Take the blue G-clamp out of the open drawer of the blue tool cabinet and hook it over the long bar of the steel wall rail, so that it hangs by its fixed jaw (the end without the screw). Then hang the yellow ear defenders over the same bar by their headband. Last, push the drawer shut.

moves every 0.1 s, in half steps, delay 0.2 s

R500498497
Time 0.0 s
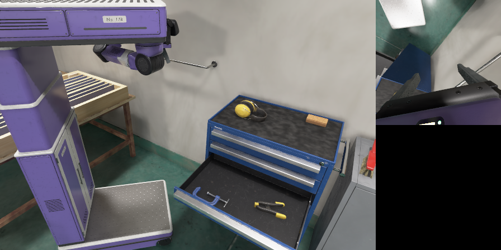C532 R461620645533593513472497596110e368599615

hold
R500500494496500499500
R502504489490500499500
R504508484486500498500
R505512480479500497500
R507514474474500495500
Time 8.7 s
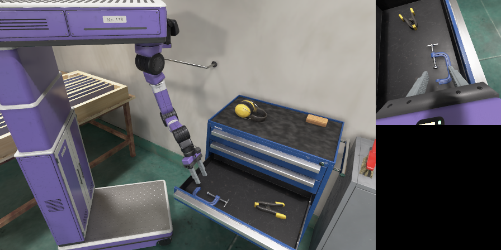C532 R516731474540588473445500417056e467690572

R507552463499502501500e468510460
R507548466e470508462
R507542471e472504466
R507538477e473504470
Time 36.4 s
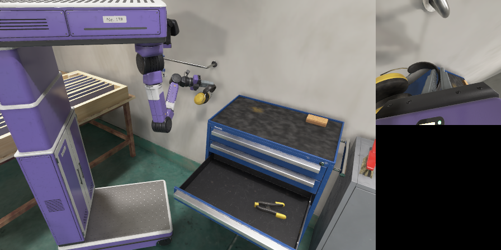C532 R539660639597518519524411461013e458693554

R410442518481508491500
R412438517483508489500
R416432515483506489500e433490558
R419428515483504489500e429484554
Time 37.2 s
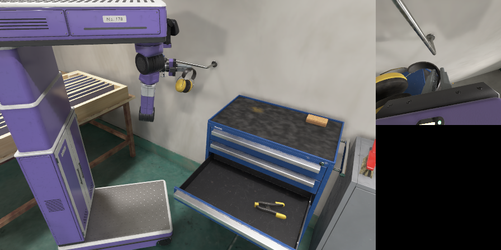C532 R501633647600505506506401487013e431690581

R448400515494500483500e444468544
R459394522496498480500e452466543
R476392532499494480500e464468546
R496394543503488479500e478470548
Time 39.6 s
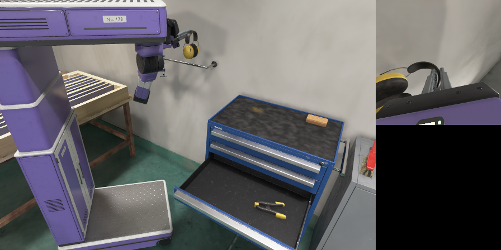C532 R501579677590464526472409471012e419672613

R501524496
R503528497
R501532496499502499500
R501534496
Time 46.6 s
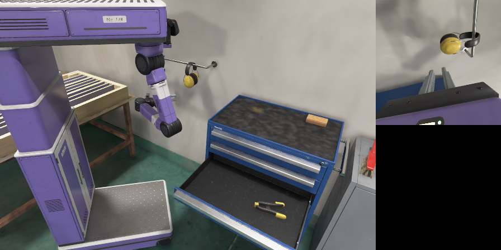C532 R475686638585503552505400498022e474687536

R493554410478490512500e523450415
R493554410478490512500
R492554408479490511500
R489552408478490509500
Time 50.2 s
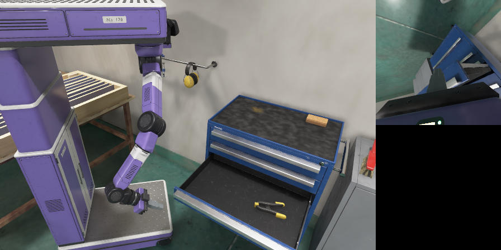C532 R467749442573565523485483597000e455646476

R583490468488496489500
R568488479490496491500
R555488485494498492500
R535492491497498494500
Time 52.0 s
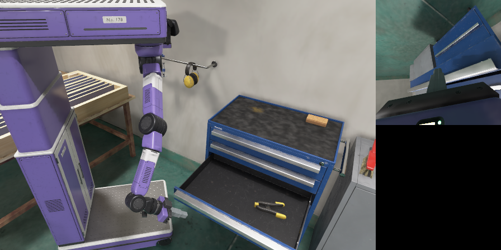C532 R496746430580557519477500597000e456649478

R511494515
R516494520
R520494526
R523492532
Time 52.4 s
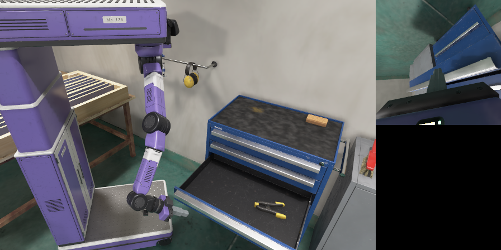C532 R497746433580557519477500597000e460647478

R527494538500498500500
R532494542
R538496554500496500500
R548496569500494500500
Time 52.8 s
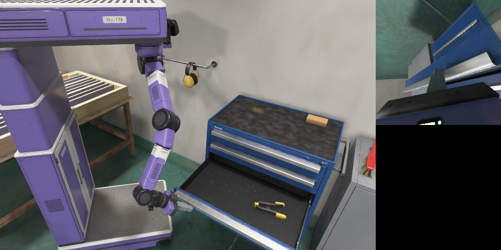C532 R502745439580558519477500597000e472643478

R553496575500494500500e578486530
R556496578501494499500
R556496581501494499500
R556496581501494499500
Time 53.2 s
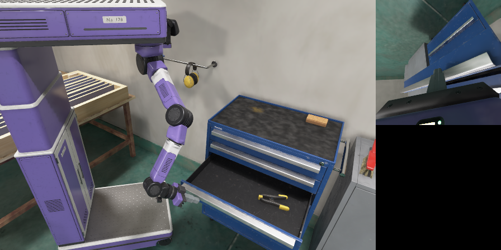C532 R512745453579558521474501597000e487639483

R556496581501494499500
R556496581501494499500
R556496581501494499500
R557496580501494499500
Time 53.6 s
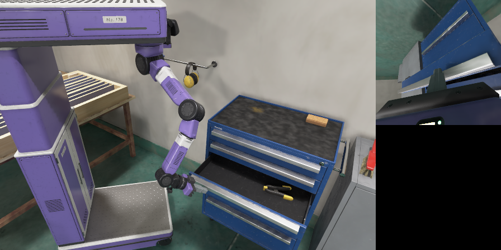C532 R523745470578558523471501596000e501636490

R557496580501494499500
R557496580501494499500e548492549
R557496580503494497500
R556496578501494499500
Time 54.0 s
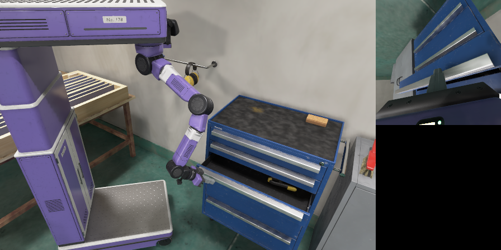C532 R535745487577558526468501595000e512632499

R553496573501496499500
R547496567501496499500
R539496555501496499500
R533496547
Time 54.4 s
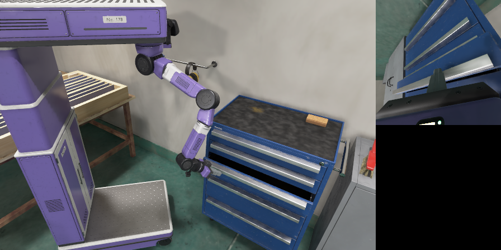C532 R546745503576558528465500594000e521629509

R526496534
R521496527
R516496520
R515496519
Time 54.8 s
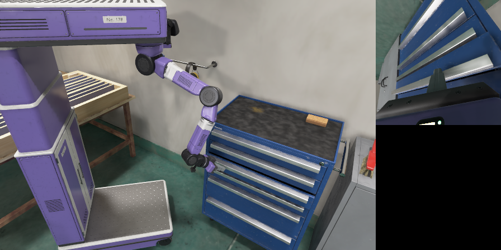C532 R552745511576558530464500593000e526627515

R510496512
R503498506e503504508
hold
hold
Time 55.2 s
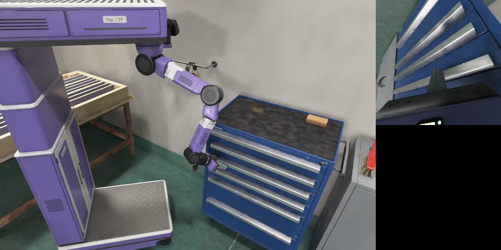C532 R555744515576558530463500593000e527626517

hold
hold
R494496495
R488496489500500500540
R479494478500500500540
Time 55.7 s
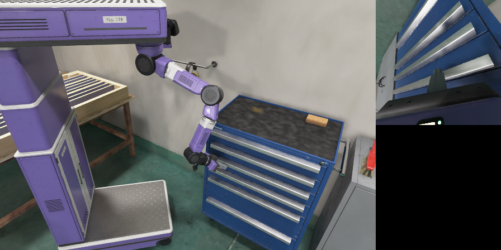C532 R555745515576557530463500593000e527627518

R469490466500500500540
R461488456500500500540
R457488450500500500540
R454488447501500499540
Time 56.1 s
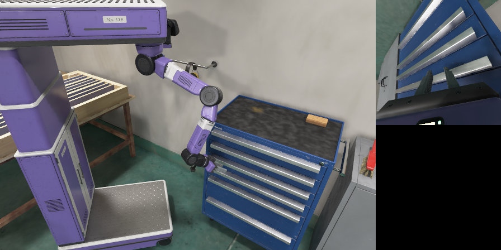C532 R551744511576558530463500593034e525627514

R454488447500500500528e476512470
R460488455e481508477
R467490462
R476494473
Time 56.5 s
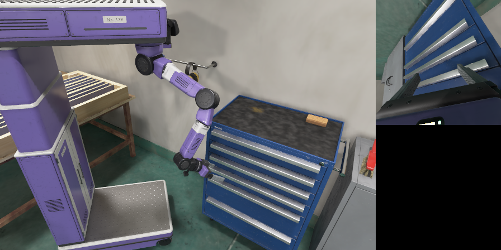C532 R542742500576557530463500593109e520628507

R485496484
R494496495
hold
hold
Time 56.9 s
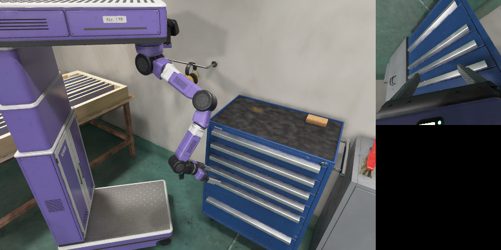C532 R535740492576558530463500593109e517629503

hold
R499498501
hold
hold
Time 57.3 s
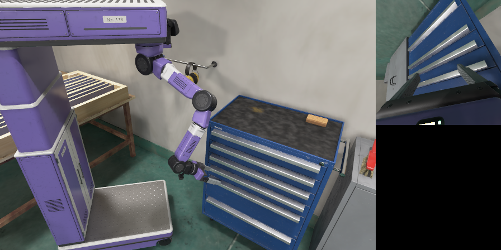C532 R535740492576558530463500593109e517629503

hold
hold
hold
hold
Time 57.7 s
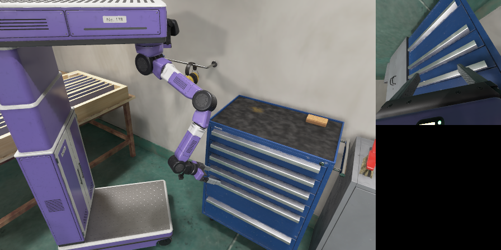C532 R535740492576558530463500593109e517629503

done
